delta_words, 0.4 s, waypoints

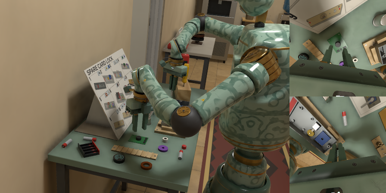R 179 510 1406, -2 100 0, -74 -1 67, 7. L 24 556 1051, 0 100 0, 86 0 51, 32. Base. Camera 613, 3 37 93, 100 -8 0

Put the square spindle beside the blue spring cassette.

R right 27 down 11 near 40 ccw 20 close 7 B500500500
